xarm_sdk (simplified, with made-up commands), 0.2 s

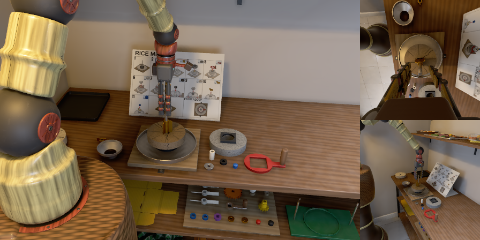R 591 -297 199, -1 1 -100, 98 -22 -1, 54. Base. Camera -502 -225 840, 84 -9 -54, -11 -99 1
arm.set_servo_cartesian([590.7, -297.0, 198.6, -179.4, -0.4, 77.4])
arm.set_gripper_position(345)
base.move(0.0, 0.0, 0.0)

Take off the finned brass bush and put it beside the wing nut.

arm.set_servo_cartesian([588.9, -295.9, 191.8, -179.6, -0.4, 77.4])
